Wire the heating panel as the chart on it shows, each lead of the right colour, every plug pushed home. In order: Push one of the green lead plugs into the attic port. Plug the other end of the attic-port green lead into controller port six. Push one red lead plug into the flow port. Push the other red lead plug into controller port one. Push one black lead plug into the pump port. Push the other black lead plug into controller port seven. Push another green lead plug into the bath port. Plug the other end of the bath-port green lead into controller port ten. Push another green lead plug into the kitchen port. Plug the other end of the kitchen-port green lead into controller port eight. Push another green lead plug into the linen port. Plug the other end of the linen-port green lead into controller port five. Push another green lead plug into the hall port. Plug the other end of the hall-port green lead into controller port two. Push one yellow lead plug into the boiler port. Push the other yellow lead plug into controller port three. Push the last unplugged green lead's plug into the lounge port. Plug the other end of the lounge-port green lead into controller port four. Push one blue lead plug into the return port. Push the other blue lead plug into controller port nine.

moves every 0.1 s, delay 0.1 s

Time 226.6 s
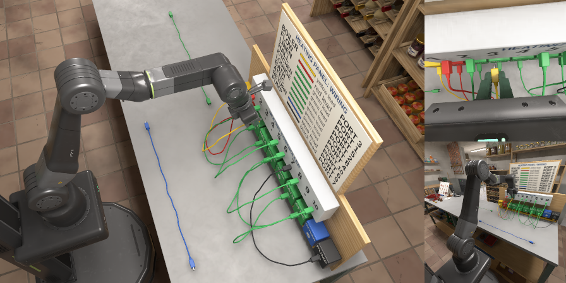C559 R535741418538592513533500406013e425668393

R505498502
R505499502
R506499502501500499500
R507499503501500498500
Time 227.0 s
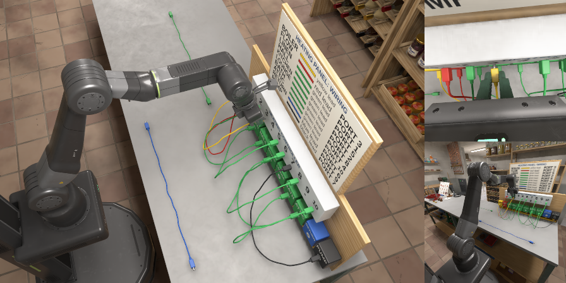C559 R538741419538592513533500406013e427670394

R508499503
R509499503501500497500
hold
R505499502
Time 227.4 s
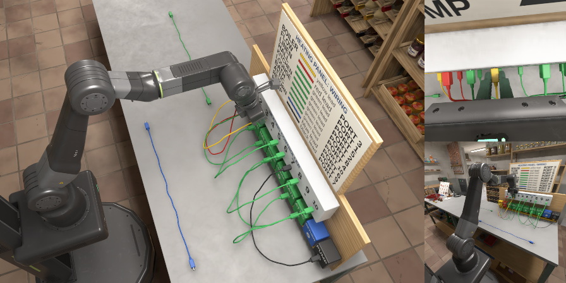C559 R539741420538591514533500406013e428670394

hold
hold
R502499501500500499500
R500499500500500500513
R499499500
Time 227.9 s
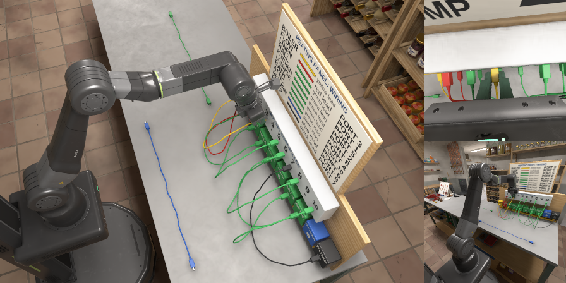C559 R539741420538592513533500405013e428670394

hold
hold
hold
hold
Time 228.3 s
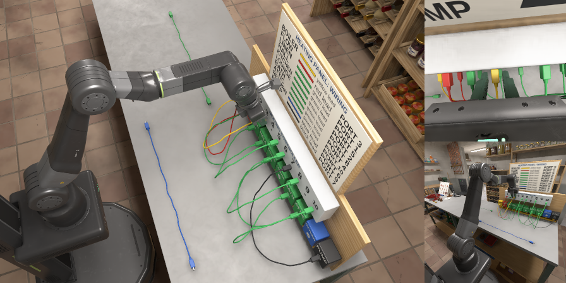C559 R540741420538591513533500405026e428670394

R498498499
R495493498
R490486496
R481477494
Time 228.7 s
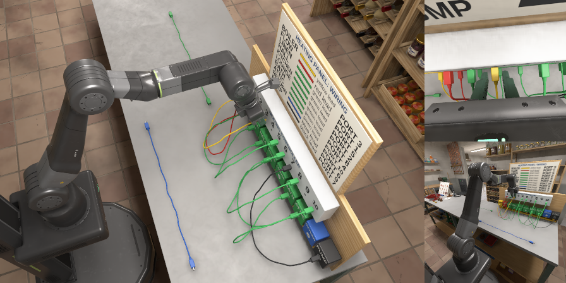C559 R538739419538591514533500406026e426669393

R472474493500502500500
R459483499500508499500
R450496506500514498500
R447507513500518497500
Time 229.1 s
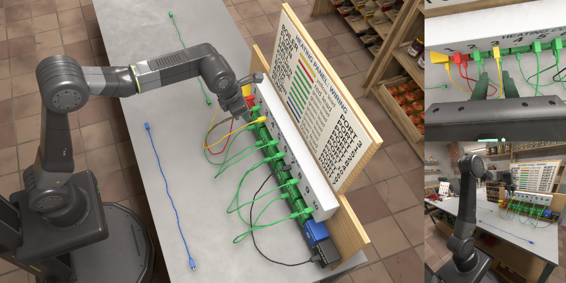C559 R521732419541591509522500402026e410660390

R449514516501520497500
R454518521500522497500
R461520526500524497500
R476522535500526496500
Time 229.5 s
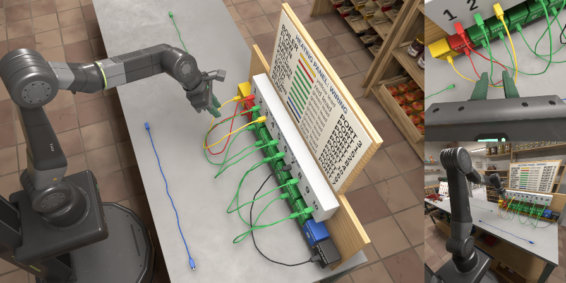C559 R501739428547588495489500401026e397657391

R490522540499527496500
R497522544499527496500
R499522544499527496500
R498522543499527496500
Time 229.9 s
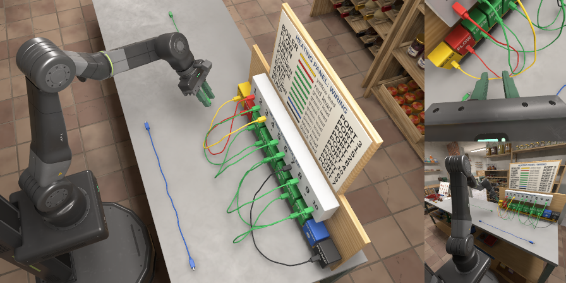C559 R499749447546585474450500413026e406664409

R498522543498527497500
R497521543498527497500
R497522543497527497500
R497526541497526497500
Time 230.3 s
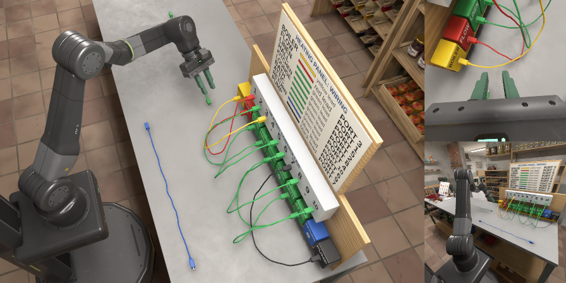C559 R498759466534582454420500441026e416682432

R497531537497524498500
R497534525498519499500
R498535512499512499500
R498529503499506499500
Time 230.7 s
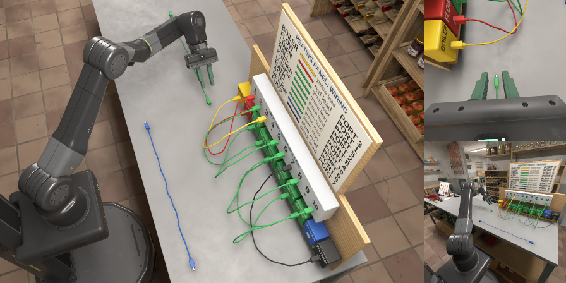C559 R497774478521579442406500466026e424702447

R499522500500503500500
R499511499
hold
hold
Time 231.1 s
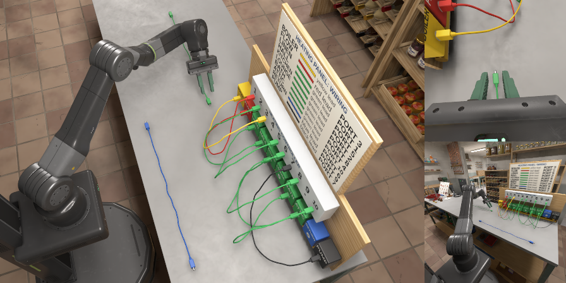C559 R497780478519579442405500469026e425706449

R500499499
R500500499
R500506499
R500513498
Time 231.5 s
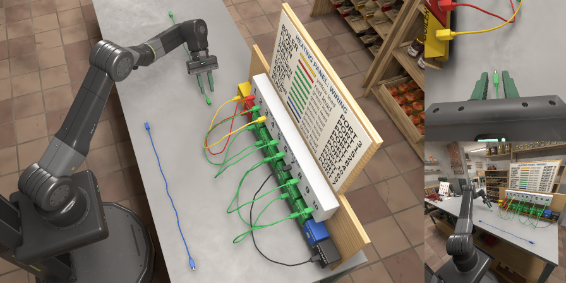C559 R497781478519579442405500469026e425706449

R500518498500499500500
R500520499
R500519499
R500515499
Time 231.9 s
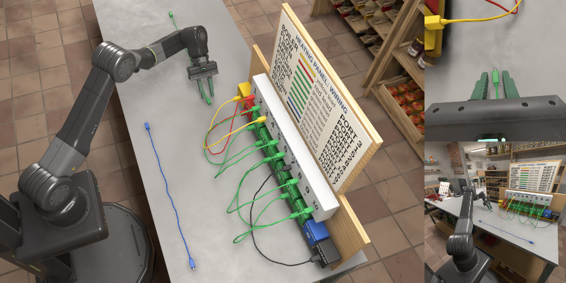C559 R497790478520579442405500468026e426710451

R500509499
R499506499
hold
hold
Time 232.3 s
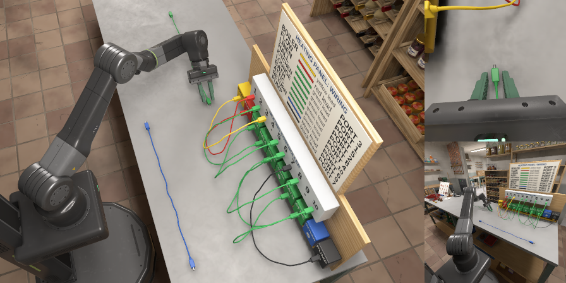C559 R497793478520579442405500468026e427711451

R500499499500500500474
hold
hold
hold
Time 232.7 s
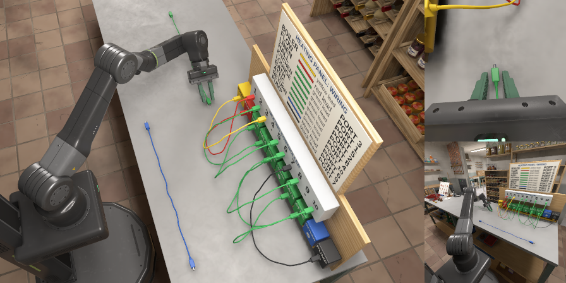C559 R497793478520579442405500468020e427711452

hold
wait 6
R500499498
hold
hold
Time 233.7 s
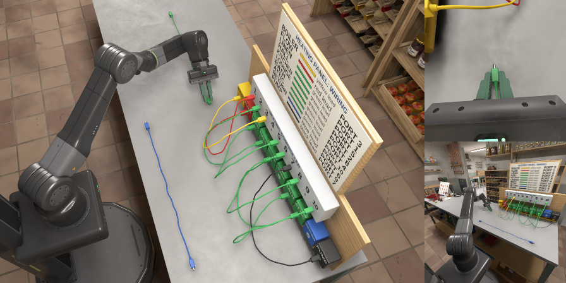C559 R497793478520579442405500468013e427711451

hold
R499486499500499500500
R499470499500497500500
R499455497500496500500
R499447493500495500500
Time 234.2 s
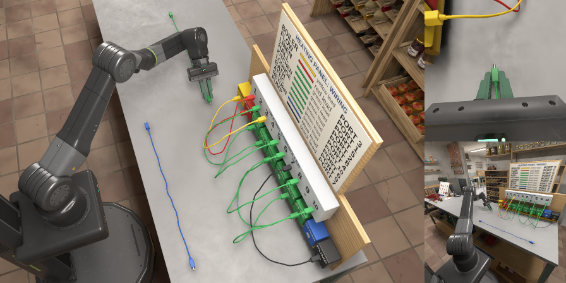C559 R497784478522579442406500465013e425705449

R498447481500491500500
R496452467500487500500
R494461454500484500500
R493470447500482500500
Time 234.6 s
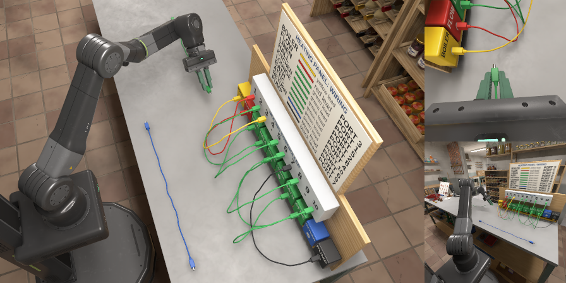C559 R496763468530579447413500451013e417684434

R493474445500481500500
R493474446500481500500
R496475445500481500500
R499478444500480500500
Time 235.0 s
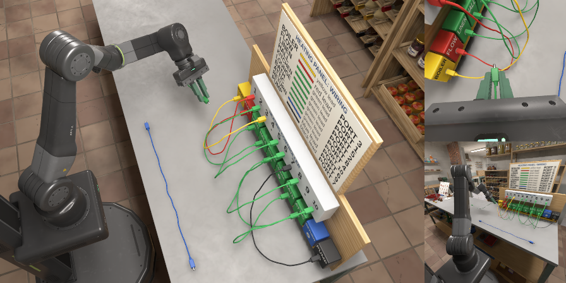C559 R494752445545579458431500428013e405665411

R506486443500479500500
R513494443500478500500
R518498444500477500500
R519499444500477499500
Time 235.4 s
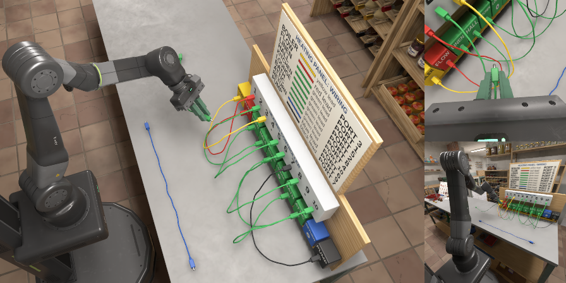C559 R498747420556579474458500409013e396657391

R518499444500477499500
R517499446500478500500
R516499451499480500500
R515499457499483499500
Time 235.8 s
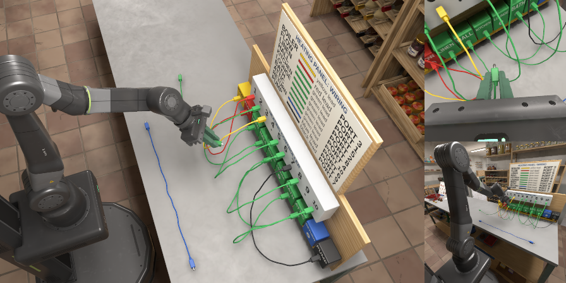C559 R506747396561579495491501400013e393655380

R515500461499484500500
R521501463499483500500
R527503464500483500500
R535510472500485500500
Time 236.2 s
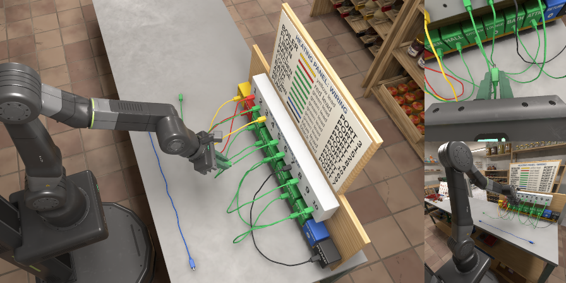C559 R514748379561578510516500401013e400656376

R543520482499487500500
R544533494499491500500
R539542505
R532541514500499499500
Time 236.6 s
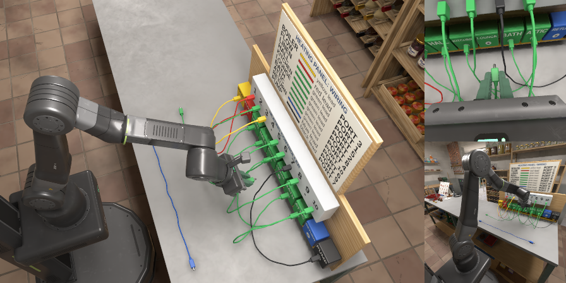C559 R533759373558579520532500405013e423665374

R526533519
R520523519
R514514517
R507506511
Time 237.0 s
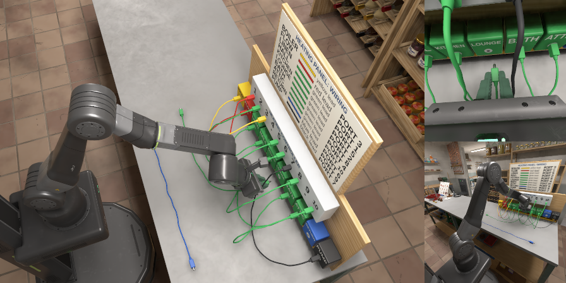C559 R544772380559579520532500405013e435672378

R502501505
hold
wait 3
R499499501
R498499502
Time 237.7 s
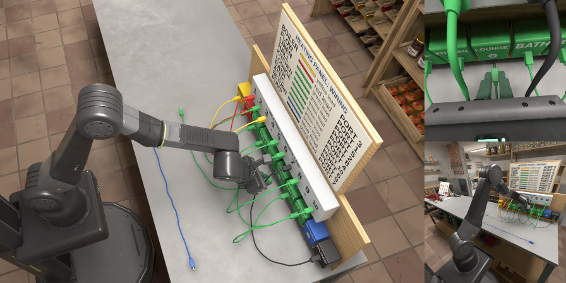C559 R545773382559578520532500405013e435673378

hold
hold
hold
R500499500
R505499502
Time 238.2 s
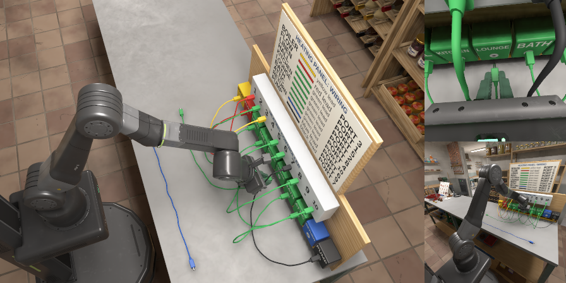C559 R545773382559578520532500405013e435673378

R509499503
R509499503
R507499503
R505499503
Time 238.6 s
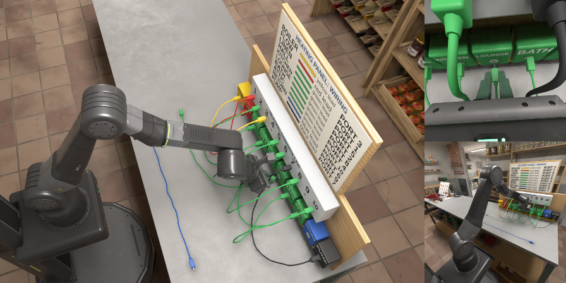C559 R549773383559578520532500405013e438675379

R505499502
R506499502
R507499503
R508499503501500498500
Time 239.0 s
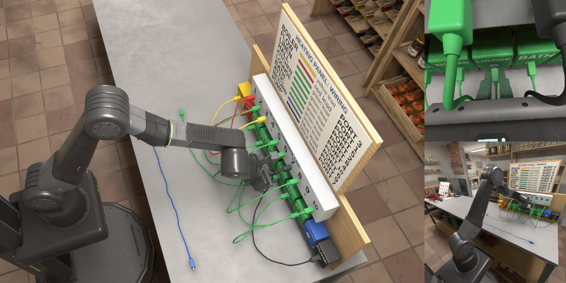C559 R550773384558579520533500405013e439676379

R510499504
hold
R506499502500500498500
hold
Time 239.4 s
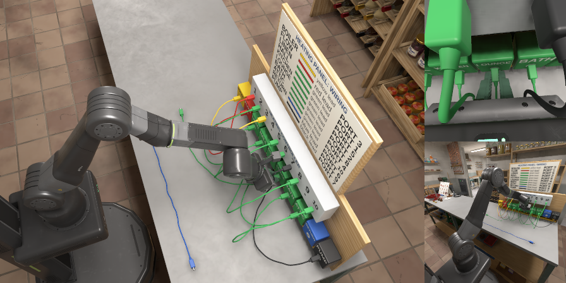C559 R551773384558579521533501406013e440676379

hold
R503499501500500498500
R500499500500500499513
hold
hold
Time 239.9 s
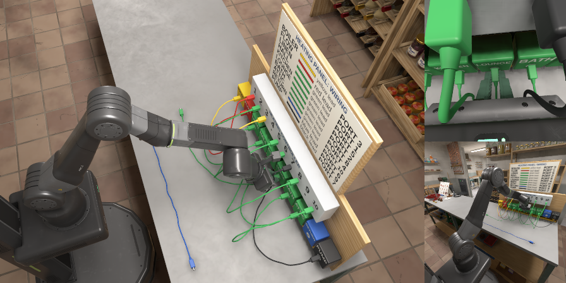C559 R551773384558579521533501406013e440676379

hold
R497497500
R494492499
R491485497
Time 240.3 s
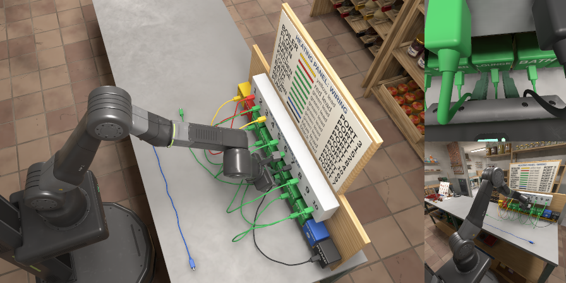C559 R551773384559578521533501406026e439675379

R484474495
R477466493
R470459492
R463458492499499501500
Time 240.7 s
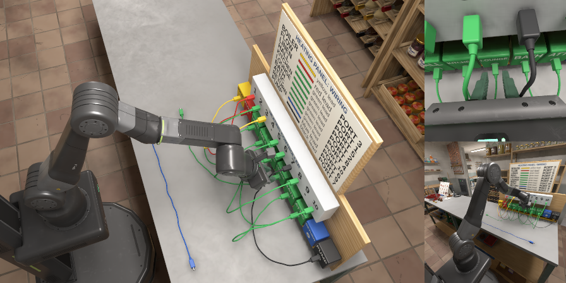C559 R544761382559578521533500406026e426667377

R455464497499496501500
R450473504499492502500
R448483516499487502500
R450492529499483503500
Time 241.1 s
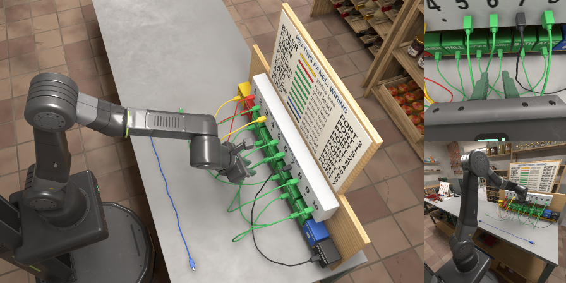C559 R524747382556579525541500409026e406658375

R459497543498479504500
R469499553498476504500
R474501558498474503500
R475501558497474503500
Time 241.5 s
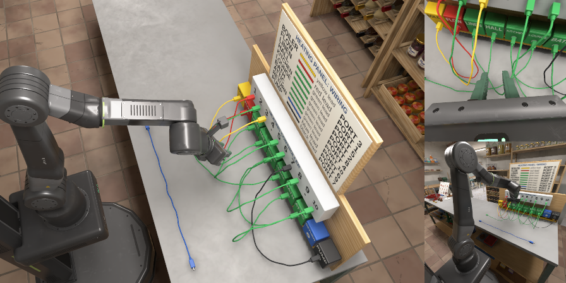C559 R508746401542582538567500426026e399656378

R475501558497475503500
R475501558497475503500
R474503557497474502500
R473507555497475502500
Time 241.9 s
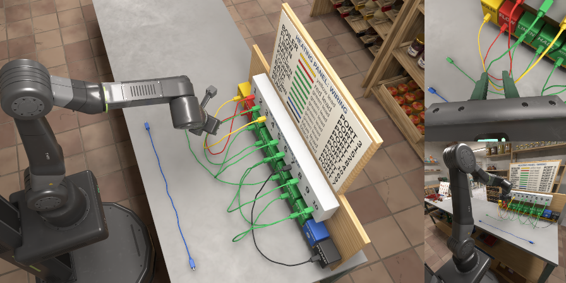C559 R497746425523586546590500456026e401657383

R471514551497476501500
R468521547497477501500
R466525545497478501500
R467527543497479500500
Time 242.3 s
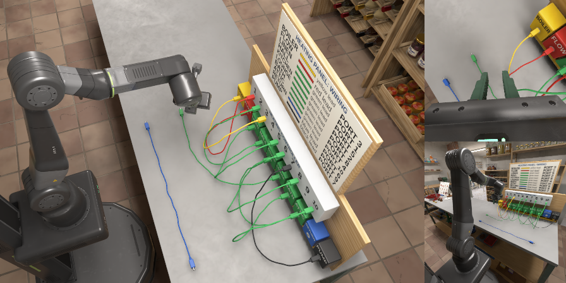C559 R482755449503589546600500494026e404659392

R469531539497479500500
R472534534497481500500
R480537523498485500500
R489537512499490500500
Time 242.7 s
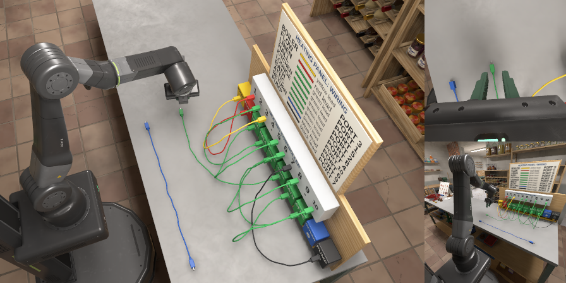C559 R471770464491591540598500522026e409663403

R496530504500494500500
R498521500500497499500
R499511498
R499503499500500500500
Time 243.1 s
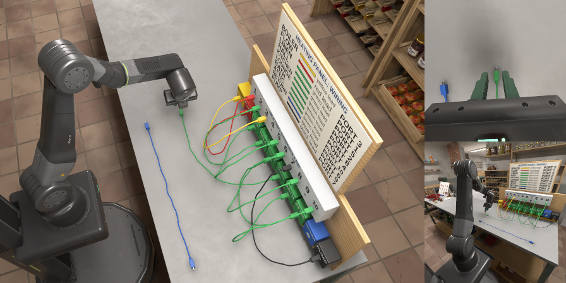C559 R470780465489591539596500528026e413667407

R500499499
hold
hold
hold
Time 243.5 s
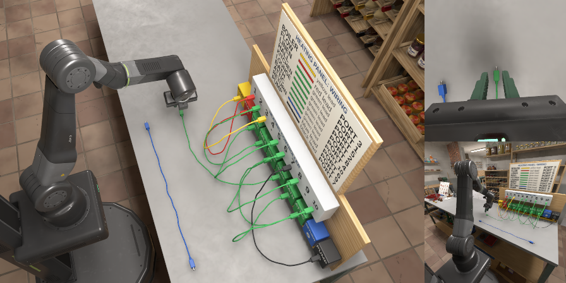C559 R470780465489591539596500528026e413667407

hold
R499499498
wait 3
R500507498500502500500
R501514498500503500500
